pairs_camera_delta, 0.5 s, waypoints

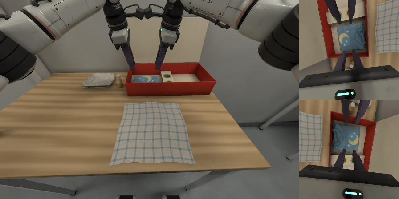R 41 -174 499, -18 55 81, 1 -83 56, 29. L -85 -170 495, 15 55 82, 7 82 -56, 26. Base. Head 0 43. Camera 1169, 0 -73 -68

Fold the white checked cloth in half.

R: position x=+6 y=+10 z=-27 rotation rx=-2.6 ry=-0.1 rz=-0.5 | L: position x=-1 y=+10 z=-25 rotation rx=-2.6 ry=+0.2 rz=+0.2 grip=+4 | base forward=+0 left=+0 turn_left=+0.0
